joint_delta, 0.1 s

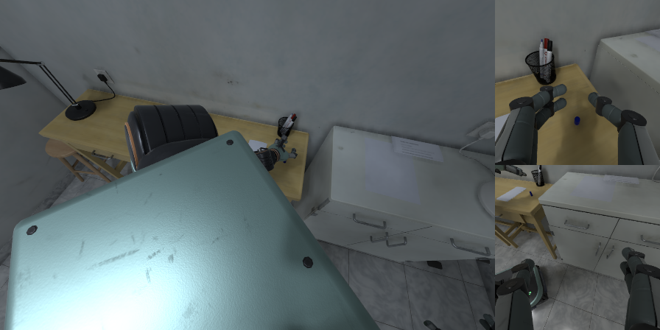R joints -1 45 88 95 -68 13, 498 -328 188, 37 70 -61, 90 -44 4, 126, tips 0 -75 146, 12 74 147, -12 74 147. L joints -23 19 110 -21 -36 136, 484 378 131, 81 27 -51, 32 -95 0, 32, tips 0 25 146, 12 -24 146, -12 -24 146. Torso joints 793. Camera 85 57 788, 25 44 -86, 87 -50 0

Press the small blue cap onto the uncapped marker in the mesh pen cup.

R497507509504502508500 L499504508505493498501t500500500i500500500m500500500 T474
